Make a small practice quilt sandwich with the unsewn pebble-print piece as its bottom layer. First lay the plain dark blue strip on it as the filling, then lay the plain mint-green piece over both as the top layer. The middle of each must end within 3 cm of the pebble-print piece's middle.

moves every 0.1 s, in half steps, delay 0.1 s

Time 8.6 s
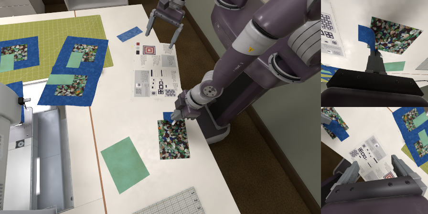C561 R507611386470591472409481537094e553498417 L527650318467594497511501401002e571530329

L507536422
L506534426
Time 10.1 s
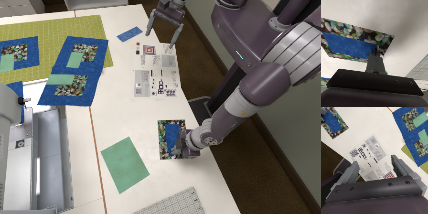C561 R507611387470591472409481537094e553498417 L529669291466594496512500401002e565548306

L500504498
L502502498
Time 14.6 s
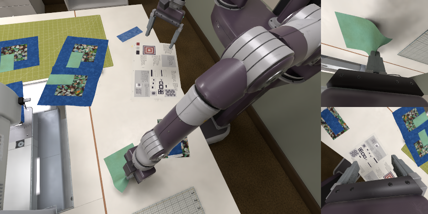C561 R507611386470591472409481537094e553498417 L487655266467592479553500415002e545549302

hold
hold
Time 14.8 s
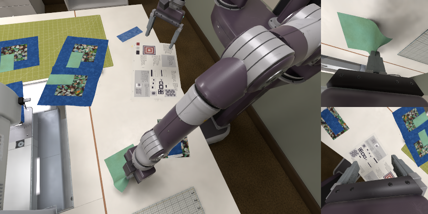C561 R507611386470591472409481537094e553498417 L486655266468592479553500415002e544549302

hold
L499466508
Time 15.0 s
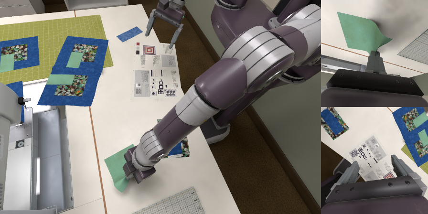C561 R507611386470591472409481537094e554498417 L486655266468592479553500415002e544549302

L495434514
L496414522
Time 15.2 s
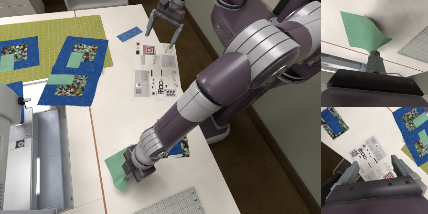C561 R507611386470591472409481537094e554498417 L486648267467592479554500416002e545543303

L499406532
L510412551500502498500
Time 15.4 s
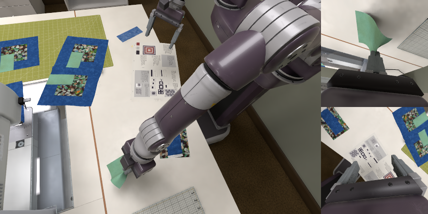C561 R507611386470591472409481537094e554498417 L486640270467592479553500415002e546539304

L522428568500506498500
L533448581502512498500
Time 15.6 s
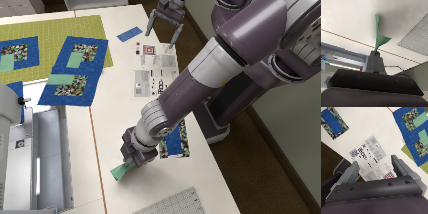C561 R507611386470591472409481537094e553498417 L488629278467592479552499414002e550525311

L543466590502516496500
L546478594502518496500
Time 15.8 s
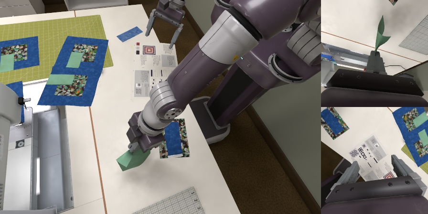C561 R507611386470591472409481537094e553498417 L492626287467593482547499412002e552519316

L548486596502518496500
L550492597502516496500e516464544
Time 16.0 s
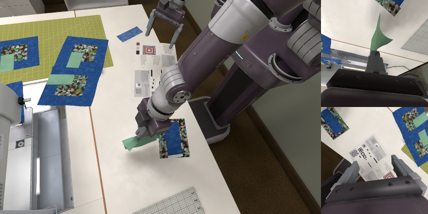C561 R507611386470591472409481537094e553498417 L497624298466593484540499409002e555514321

L552496597502518496500e518470546
L554498599502518496500
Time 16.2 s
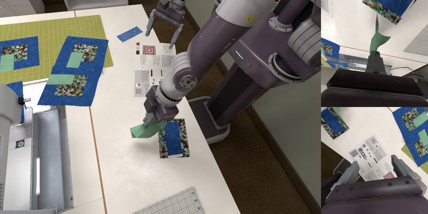C561 R507611386470591472409481537094e553498417 L501623305467593486536499407002e556512323

L556500601500518496500
L558502601500518498500
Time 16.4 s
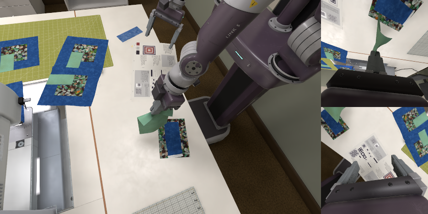C561 R506611386470591472409481537094e553498417 L508623318467594489528499404002e563509332

L556504599502518498500
L556506597504518496500
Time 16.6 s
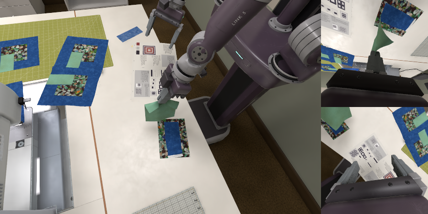C561 R507611387470591472409481537094e553498417 L514623329466594491522499402002e570510337

L555510589504518498500
L549526560502514498500
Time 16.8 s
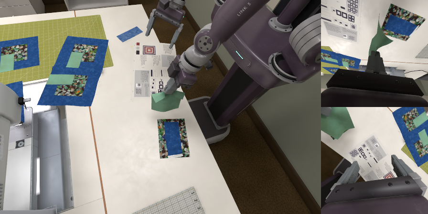C561 R507612386470591472409481537094e553498417 L520624338466594494516499401002e576510342

L540542523502508498500
L524554480
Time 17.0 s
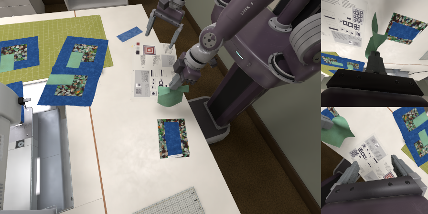C561 R507611387470591472409481537094e553498417 L523627341467594495513499401002e578512343

L513564447
L508566430500502500500
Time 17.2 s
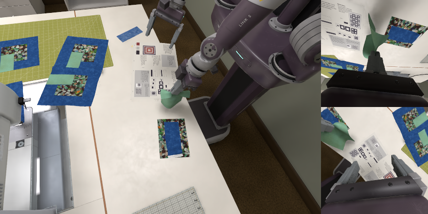C561 R507611387470591472409481537094e553498417 L525636336467594496512500401002e576520340

L509560422
L509554418
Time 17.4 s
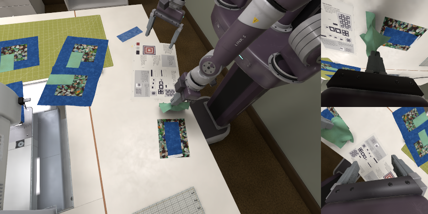C561 R507611386470591472409481537094e553498417 L525641330467594497511500401002e575523337

L509550416
L509546416
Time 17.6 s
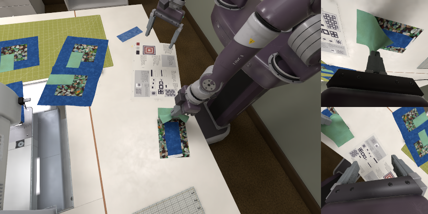C561 R507611386470591472409481537094e553498417 L527649318467594497511501401002e571530328

L507540416e491540445
L507536420e492538447
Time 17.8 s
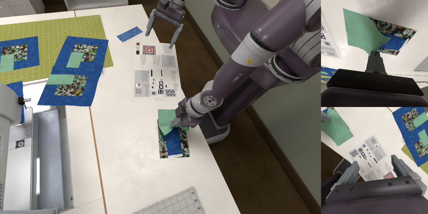C561 R507611386470591472409481537094e553498417 L527654309467594497511501401002e569534322

L506532426e494534449
L506528432
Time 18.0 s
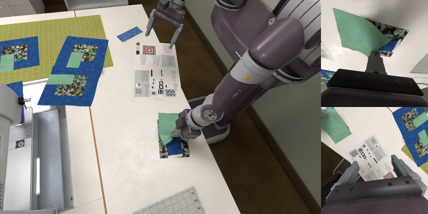C561 R507611386470591472409481537094e553498417 L528658301467594497511501401002e568538315

L505528442
L503528460
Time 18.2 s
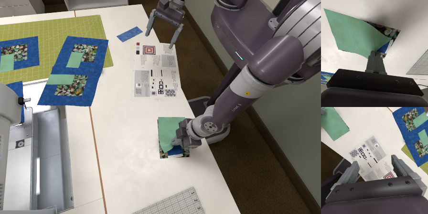C561 R507611386470591472409481537094e553498417 L529661295467594497511501401002e567542310

L502526474
L501526486
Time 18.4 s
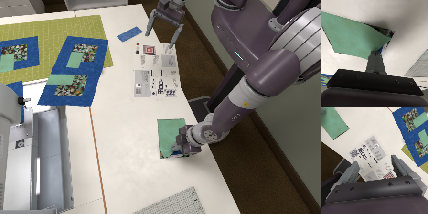C561 R507611386470591472409481537094e553498417 L529664292467594497511501401002e567543309

L500524496
L502516500
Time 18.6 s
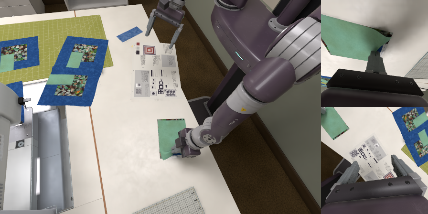C561 R507611386470591472409481537094e553498417 L529668291467594497511500401002e567548307

L502510502
hold
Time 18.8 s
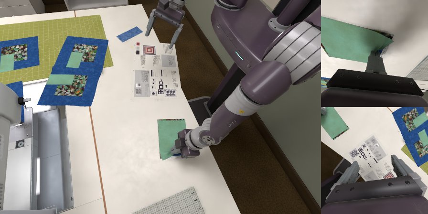C561 R507611386470591472409481537094e553498417 L529668291466594496511500401002e567549307

hold
hold
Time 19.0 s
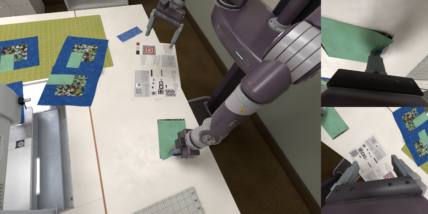C561 R507611386470591472409481537094e553498417 L529668291466594496511500401002e567549308

hold
L502504500500500498528
L502502500
